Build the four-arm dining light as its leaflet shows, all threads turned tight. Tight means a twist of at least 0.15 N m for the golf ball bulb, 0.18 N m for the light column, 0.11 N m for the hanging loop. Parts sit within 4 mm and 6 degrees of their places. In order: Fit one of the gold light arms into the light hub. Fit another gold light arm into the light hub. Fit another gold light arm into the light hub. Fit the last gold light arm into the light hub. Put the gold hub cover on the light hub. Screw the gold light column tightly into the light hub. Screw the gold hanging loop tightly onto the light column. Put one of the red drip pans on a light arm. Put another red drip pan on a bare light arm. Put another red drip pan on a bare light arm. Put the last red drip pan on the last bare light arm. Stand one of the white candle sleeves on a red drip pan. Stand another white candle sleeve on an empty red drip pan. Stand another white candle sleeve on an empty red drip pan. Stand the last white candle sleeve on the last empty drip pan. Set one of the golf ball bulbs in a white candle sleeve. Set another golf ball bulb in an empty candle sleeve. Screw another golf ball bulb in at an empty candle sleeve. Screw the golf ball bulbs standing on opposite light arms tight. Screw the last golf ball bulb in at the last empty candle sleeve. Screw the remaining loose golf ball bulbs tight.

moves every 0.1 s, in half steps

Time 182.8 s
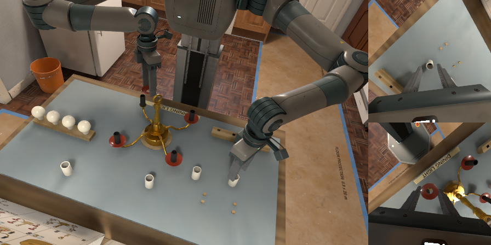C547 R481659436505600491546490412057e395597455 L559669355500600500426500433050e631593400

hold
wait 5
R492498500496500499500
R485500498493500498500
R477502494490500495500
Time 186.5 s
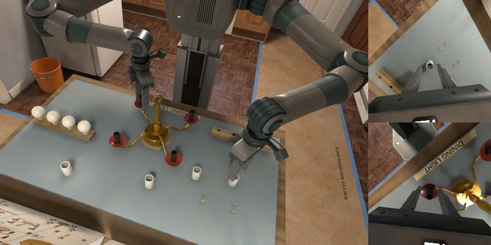C547 R474674433500600500546500411057e393604459 L559669355500600500426500433050e631593400

R499500502500500500515
hold
hold
hold
R501488502
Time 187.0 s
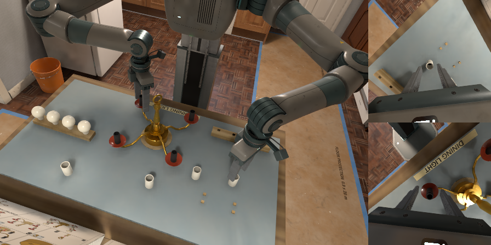C547 R474674433500600500546500411072e393604459 L559669355500600500426500433050e631593400

R501470502
R501450502
R501436502
R498436499
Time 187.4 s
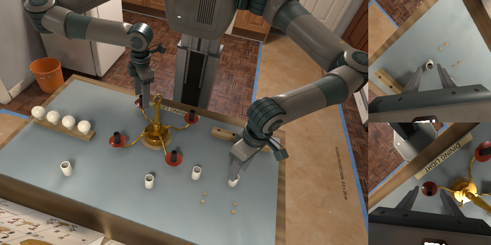C547 R474669433500600500546500411072e393600458 L559669355500600500426500433050e631593400

R495444489e496460495
R487460470e497466497
R479472444
R472482414
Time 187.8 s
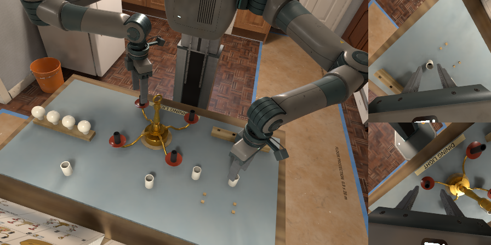C547 R473660429500600500546500411072e393594457 L559669355500600500426500433050e631593400

R470486386
R477494367
R487498358
R502504353
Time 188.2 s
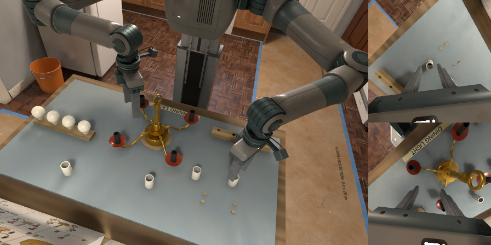C547 R468658406500600501546501411072e397592452 L559669355500600500426500433050e631593400

R517508353
R534512356
R551516362
R562520367
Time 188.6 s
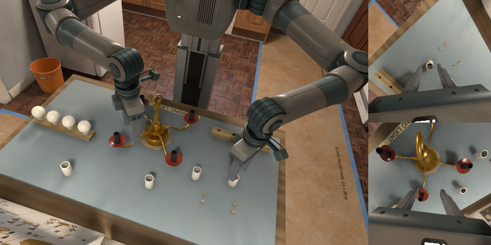C547 R473660380500600501546501411072e414593440 L559669355500600500426500433050e631593400

R569524373
R568528384
R561530398
R547530419
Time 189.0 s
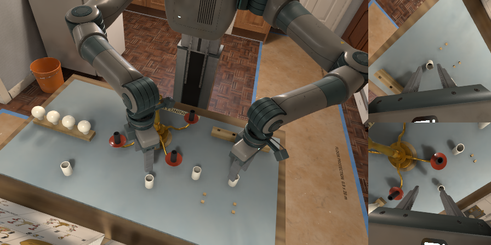C547 R485665358500600501546501411072e438594429 L559669355500600500426500433050e631593400

R531526443
R515520466
R504512486
hold
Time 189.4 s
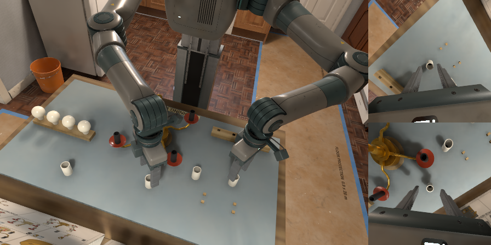C547 R489669350500600500546500411072e451595427 L559669355500600500426500433050e631593400

hold
hold
hold
R501512502500500500478 L501512502
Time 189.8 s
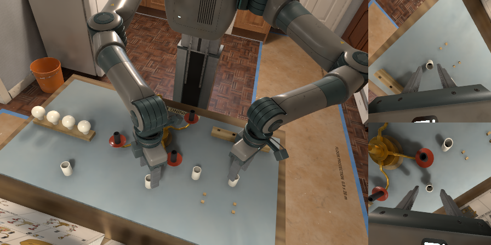C547 R489669349500600500546500411072e451595427 L559669355500600500426500433050e631593400

R501528502 L499528502
R501538504 L499538502
R499538504 L498540501
R497536505 L498536501
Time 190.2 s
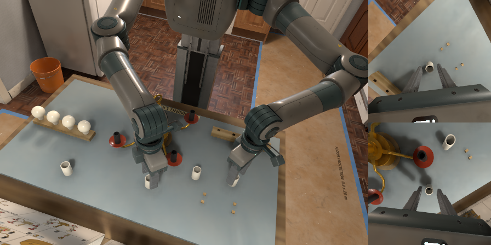C547 R489676349500600500546500411050e453599427 L559676355500600500426500433050e631596401

R499532504 L499532502
R499520504 L499518504
hold
hold
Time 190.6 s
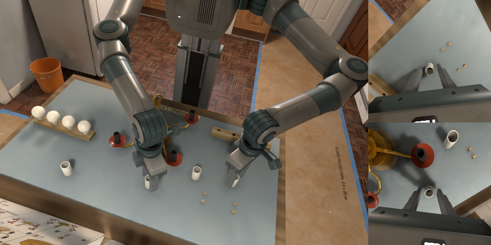C547 R490680349500600500546500411050e454601427 L559680355500600500426500433050e630598401

L499498502
hold
L499498502
hold
hold
R497496505
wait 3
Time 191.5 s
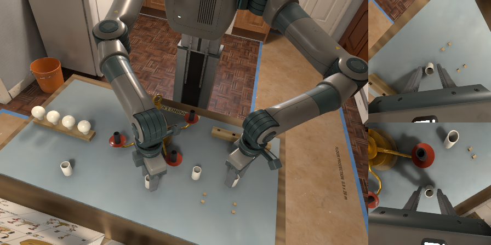C547 R489680349500600500546500411050e454601427 L559680355500600500426500433050e630598401

R499496504500500500471 L499498502500500500471
hold
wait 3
L499496502500500500494
R499496504 L499494502500498500500
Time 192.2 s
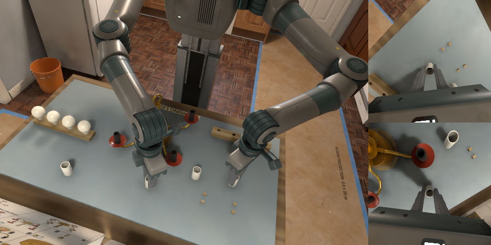C547 R489679349500600500546500411027e454601427 L559680355500600500426500433027e630598401

R498480507 L499482502500494500500
R495462510 L497464503500486500500
R482440524498500499500 L487442506502472501500
R467428543 L476426511502458501500
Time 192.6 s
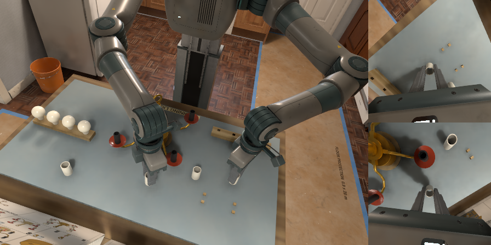C547 R489674351500600500546500411027e450598427 L559675355499600500432500427027e630596400

R450424571498502499500 L453418518504446501500e470468482
R440426593499502496500 L434416524506438498500e455464476
R437434611499502496500 L416422527506432500500
R440444620499500496500 L407432530506430500500
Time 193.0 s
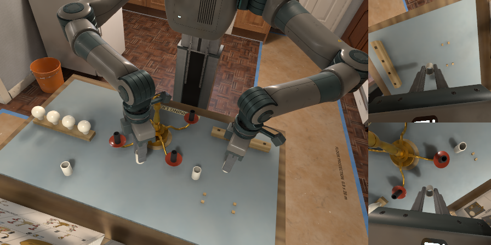C547 R479662365501600497546497411027e426593434 L548661358498600503462502407027e624590397

R451452629499500498500e381478563 L400444534506428500500
R463458636499500498500 L396454535506428498500
R476466643 L392466536506430498500
R487472646499502498500 L392476536506432498500
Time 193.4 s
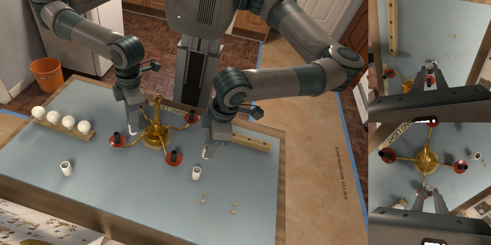C547 R472654387502600494545494411027e405589446 L530652364497600506505506400027e611587392

R502478646 L401490534506440498500
R514482644499500498500 L418500527504448499500
R523490641499500498500 L439510520504460499500
R529496638 L460512514502472499500
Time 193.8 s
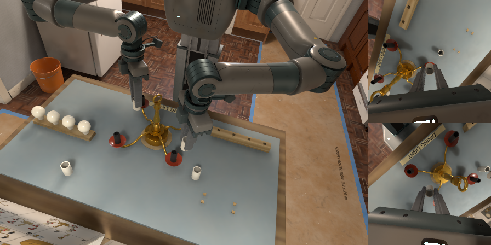C547 R473651412503600492545492411027e395589454 L515652369496600508538509408027e598588390

R528502623499500498500e482508518 L480510510502484499500
R525508605e489510512
R516512581e492510509
R509514558
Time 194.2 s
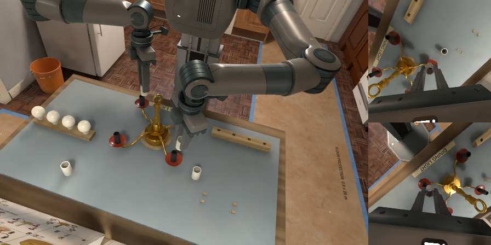C547 R477652432504600491545491411027e393590456 L512653370496600509544509411027e596588389

R503508532
hold
hold
hold
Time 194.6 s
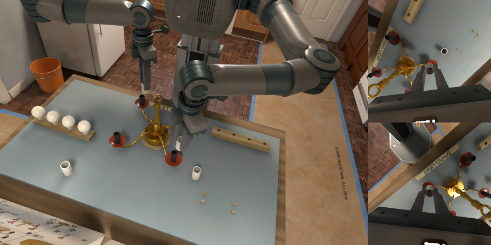C547 R478653435504600492545491411027e392591457 L512654370496600509544509411027e596589389

hold
hold
R502498501
hold
R502500501
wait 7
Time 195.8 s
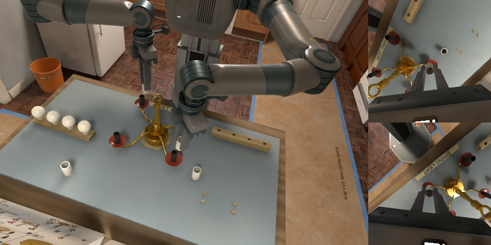C547 R478654435504600492545491411027e393592457 L512653370496600509544509411027e596588389

R494498500495502497500 L493498498503500503500
R487500498491502497500 L487500491507500504500
R482504497488500495500 L482504489510500505500
R480508497488500495500 L482510489510500505500
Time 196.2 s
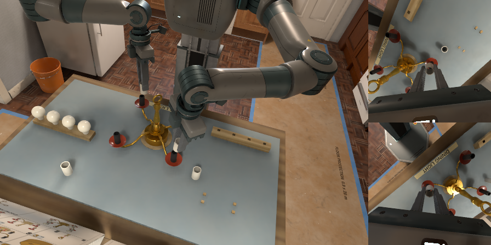C547 R476654434506599487544486411027e390592460 L510654368494599513544514411027e594589389

R487510498492500494500 L488512493507500504500
R491510498494500495500 L493510496
R498510501 L498508499501498502500
R501512502 L500510500
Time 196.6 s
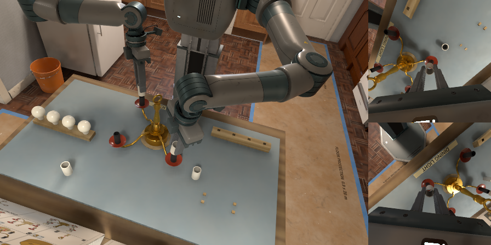C547 R474656434508598484544482412027e387595464 L508656367492598516544517412027e592591389

R501512502 L501512502501500502500
R502512501 L501512504
R502508499501500502500 L499508504498500499500
R503504497503500503500 L498504507495500497500
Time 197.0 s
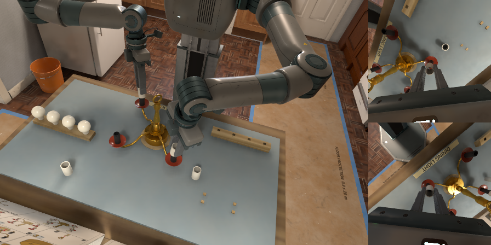C547 R474658434508598484544483412027e387597464 L508658367492599515544517412027e592593389

R503502495510500505500 L498502509490500495500
R503504497514500506500 L498502507486500494500
R503506497515500508500 L498504507486500494500
R504508499515500508500 L499506504484500494500
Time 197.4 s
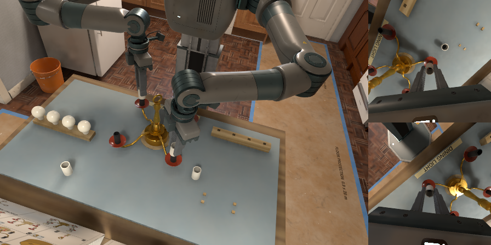C547 R474659433503600493544492411027e390596460 L508659368496600507545508411027e592591389

R502508499512500507500 L501508504486500494500
R502510501510500505500 L501510502488500493500
R503514503507500504500 L501514502
R503518503 L499518502
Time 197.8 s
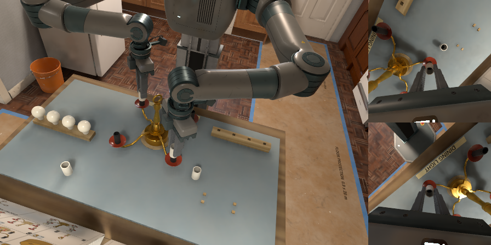C547 R475662433500600500544500410027e393596457 L507662368500600500545500410027e590591389

R503522503 L501524502
R503526503 L501526502
R501526504 L501524502
R501524502e499508502 L498522501
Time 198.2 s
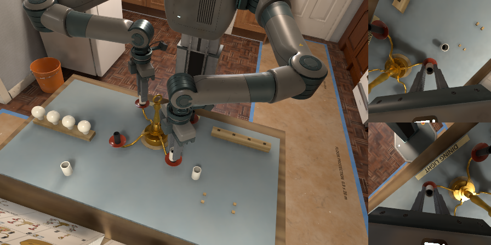C547 R475666433500600500544500410027e394599457 L507666368500600500545500410027e590594389

R501518502e499506502 L498516501
R501512502 L498512501
hold
hold
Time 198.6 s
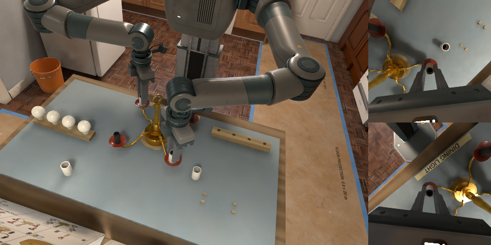C547 R475669433500600500544500410027e394600457 L507669368500600500545500410027e589595389

hold
R502498501500500500524 L501498504500500500523
hold
hold
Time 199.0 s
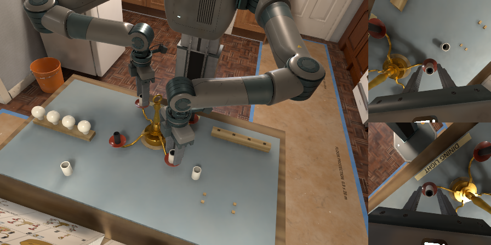C547 R475669433500600500544500410051e394600457 L507669368500600500545500410050e589595389

R501498502
R501496502 L501494502
R501480502 L501480502
R501464502 L502464501
R498454501 L504452501498502501500
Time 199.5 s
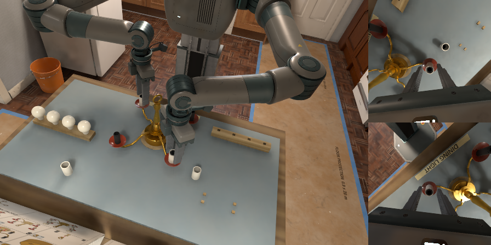C547 R475666433500600500544500410051e394598457 L507666368500600500545500410050e590594389

R494454495498498501500 L508450500498504501500
R483460478500496500500 L527456492500510500500
R471470459500494500500 L547466484500514500500
R453480433500490500500 L573490472500520500500
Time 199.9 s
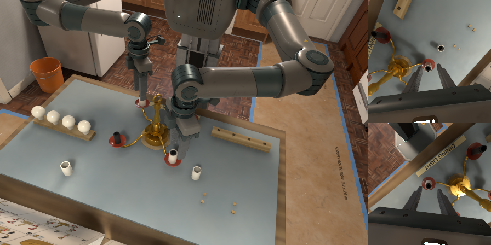C547 R473660431500600500546500411051e392594457 L510659367499600500541500409050e594590389

R441488413500486500500 L586514468500524500500
R430494398500484500500 L581538470500526500500
R423498389498484501500e493488506 L564552477500524500500e542518508
R418502385498484501500e499488498 L542552485499518498500e521520506
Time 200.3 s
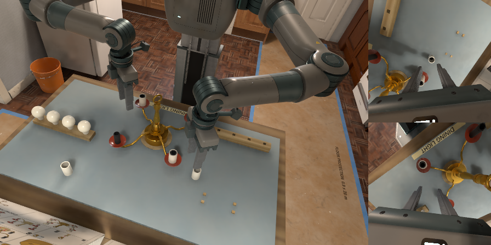C547 R461658412500600501554501416051e390592459 L524664361499600500526500403050e605592391

R416504385498484501500 L523540493499512498500
R418508385498484501500 L510524499
R419512384496482501500 L504510501500504500500
R419516384496482501500
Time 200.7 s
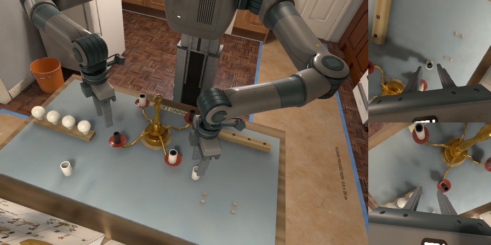C547 R446659391501600501562500422051e392591457 L527669359500600500520500402050e606594392

R419518384496482501500 L501498502
R421522388498484501500
R424526391499484502500
R432530404497486503500
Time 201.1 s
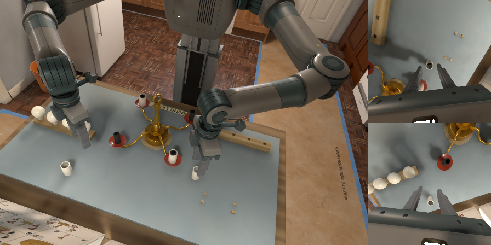C547 R432663371501600501570500429051e400592450 L528669359500600500520500402050e607594392

R443530421497488503500
R458526442497490503500
R472520461
R485512479497496503500
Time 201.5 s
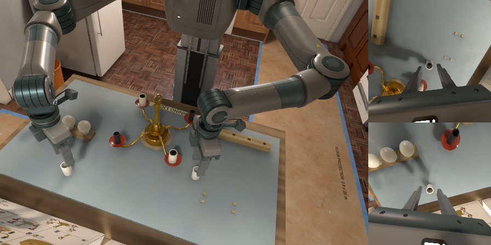C547 R423668359501600501574500433051e409594443 L527669359500600500520500402050e607594392

R496506493
hold
hold
hold
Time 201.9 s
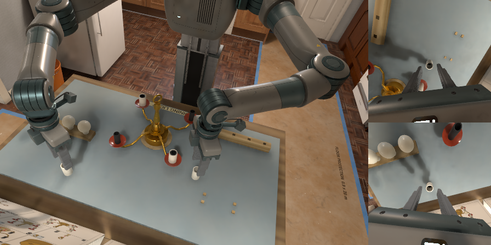C547 R422669358500600500575500434051e410594442 L528669359500600500520500402050e607594392

R501514504 L501514504
R501528504 L501528504
R503540503 L501540504
R502540501 L501540502
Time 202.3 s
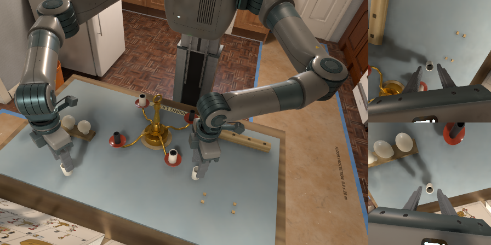C547 R423673358500600500575500434051e411596442 L528673360500600500520500402050e606596392

R501536502 L501536504
R499530504 L501530502
R499518504 L501518502
hold
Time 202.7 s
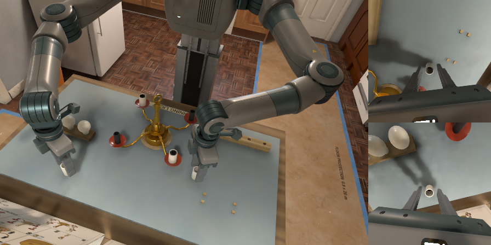C547 R423679358500600500575500434051e412600442 L528679360500600500520500402050e606599392

R501500502
hold
hold
R501498504499500498471 L501498502500500500472
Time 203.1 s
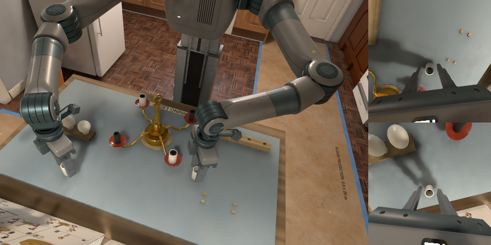C547 R423680357500600500575500434051e413600442 L528680360500600500520500402050e606599392

hold
hold
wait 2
R501498504500500500494 L499498502500500500494
R501494504500498500500 L499494502
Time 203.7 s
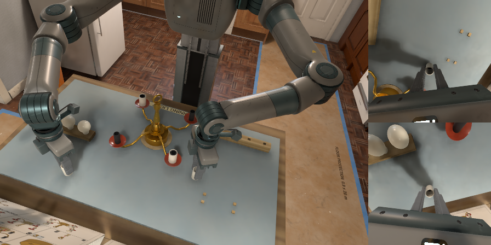C547 R423680357500600500575499434027e412600442 L528680360500600500520500402026e606599392

R501480504500492500500 L499482504500506500500
R502460506500484500500 L500464506498514501500
R510436514501470498500 L501442516499528502500
R523418522501454498500 L501424531499542502500
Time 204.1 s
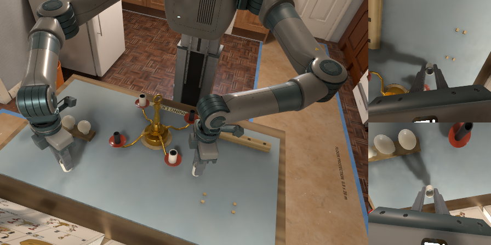C547 R424673358501600500583499444027e410597443 L528673361499600499509500400026e607597392

R543408539501440496500 L498414555499556502500
R560408553500430494500 L498416578497564503500
R575418569502426493500 L498424597497568503500
R584432577502424493500 L499434607497570503500
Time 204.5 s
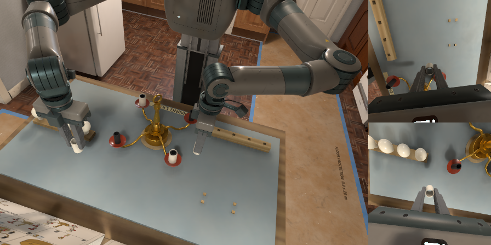C547 R434657368503600501598497483027e403590447 L527659374496600497470496405026e613590393

R591448581502424493500 L497446616496572501500e518472503
R594462583502426491500 L496458620496572501500e509476502
R586480579500432492500 L497470622496572501500e500480500
R575496569500442492500 L497480622496570501500
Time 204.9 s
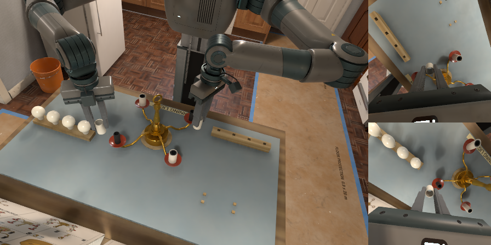C547 R450651381506600502596493527027e399587451 L527652395494600496432493427026e615585393

R557510552500456494500 L498492611496562501500
R540514536501468496500 L497502595496552501500
R523512520501482498500 L498512570498540501500
L498514549500528500500
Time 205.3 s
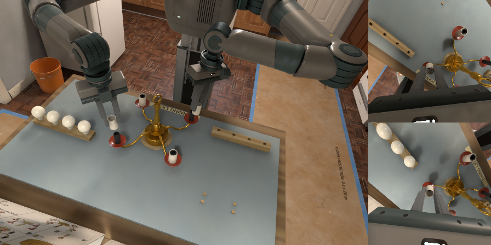C547 R456653387508600504590491544027e398589451 L526652411492600496413491451026e614585393

L498510528500516500500
hold
L500500506
hold
hold
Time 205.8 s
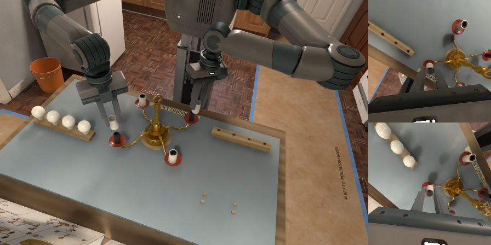C547 R457654387508600504589491544027e398589451 L526654413492600496411491455026e613586393

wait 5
R503498495501500496500 L498498509497500505500
R505500488502500493500 L497500518496500507500
R506504484505500488500 L494506523495500510500
R506508484505500488500 L494510523495500510500
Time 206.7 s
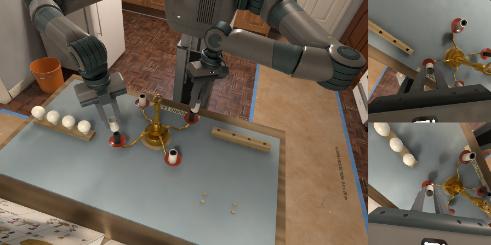C547 R457654385512599506589487544027e399590450 L525654415488599494411487456026e614587393

R505510488 L497510518497502509500
R504510493501500496500 L497508511
R503508497 L500510506
R500510500 L499512504
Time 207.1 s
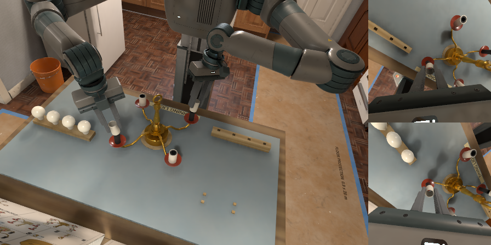C547 R458656383516598507588483543027e400592450 L525656417484598492412482457026e615590394

R501512502 L501512504
R501512504 L499512502
L498508501
R504504505499498504500 L496504499501500496500
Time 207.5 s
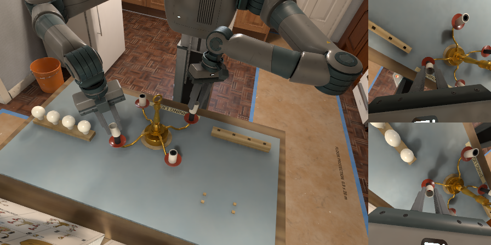C547 R458658383516598507588483543027e400593450 L525658417484598493412482457026e615592394

R506502505497500509500 L496502499503500491500
R506502505492500515500 L494502500506500486500
R506504505490500516500 L496504499507498483500
R503506503492500515500 L496506501507498483500
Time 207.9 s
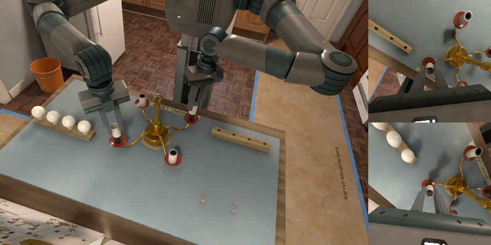C547 R459659383508600503589491544027e401592449 L524659416492600496411491456026e609590392

R501508504493500512500 L499510502507500488500
R501510502495500512500e508492493 L499510502505500490500
R501514504 L501514502
R501518504497500505500 L501518502501500496500
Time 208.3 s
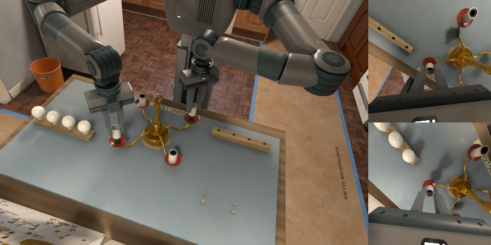C547 R459661384501600500590499544027e402591448 L524661416499600500411499455026e605591391

R501524504 L501524504
R499526504 L501526502e498512501
R499524502 L499526502
R499522502 L501522502
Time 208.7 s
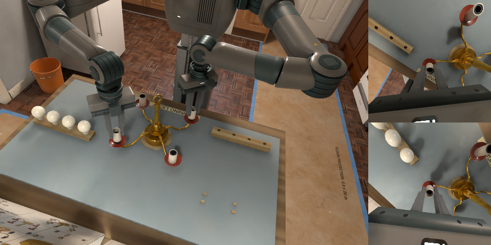C547 R459666384500600500590500544027e402593448 L524666416500600500410500455026e604593391

R501518502 L501518502
R501512504 L501512502
hold
hold
